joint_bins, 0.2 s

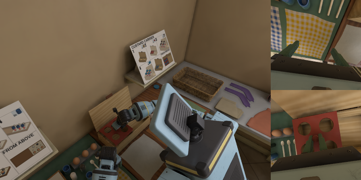R joints 128 -8 -87 63 -111 85 -112, 622 108 147, 46 2 -89, 6 -100 0, 19. L joints 96 67 -42 125 96 -115 55, 402 342 149, 0 0 -100, 0 -100 0, 110. Torso joints 335. Base. Camera 15 581 1141, 51 -57 -65, -75 -67 0

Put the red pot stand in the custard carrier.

127 127 127 127 127 127 128 0 128 128 128 128 128 128 128 255 128 128 128 128
